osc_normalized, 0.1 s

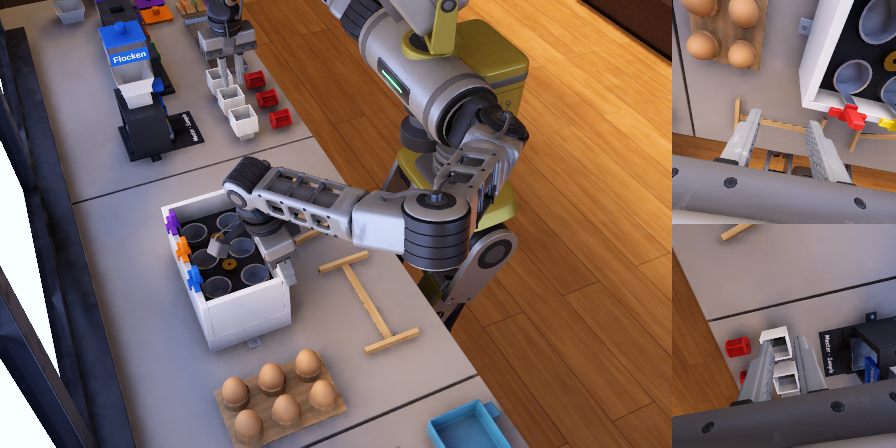R 308 -361 220, 0 0 -100, 100 0 0, 22. L 398 177 201, -20 0 -98, 0 -100 0, 46. Base. Camera 629 900 1070, -29 -64 -71, -91 41 0

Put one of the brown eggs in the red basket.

[0.000, 0.000, 0.000, 0.000, 0.000, 0.000, 0.60, -0.002, 0.148, -0.008, 0.001, -0.051, 0.001, 0.09, 0.000, 0.000, 0.000]
